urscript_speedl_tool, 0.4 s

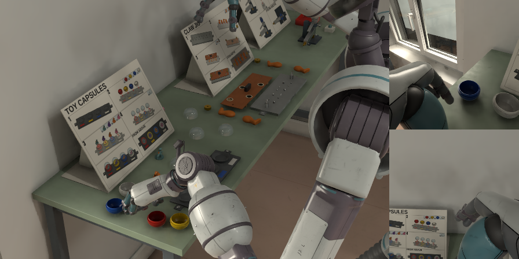R 65 679 1777, -34 85 -40, -77 -1 64, 119, tips 21 -14 152, 30 130 154, 6 130 154. L -162 1077 1312, -20 88 43, 90 0 43, 42, tips 22 -15 153, 21 -101 154, 8 -54 93. Camera 1113, 0 53 85, 100 1 0

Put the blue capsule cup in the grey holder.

speedl(in_tool([0.000, 0.000, 0.000, 0.00, 0.00, 0.00]), a=5) # right
rq_move(0) # right
set_thumb([0.000, 0.000, 0.000]) # right
set_index([0.000, 0.000, 0.000]) # right
set_middle([0.000, 0.000, 0.000]) # right
speedl(in_tool([0.050, -0.083, -0.114, 0.00, 0.01, 0.00]), a=5) # left
rq_move(165) # left
set_thumb([0.000, 0.000, 0.000]) # left
set_index([0.000, 0.000, 0.000]) # left
set_middle([0.000, 0.000, 0.000]) # left
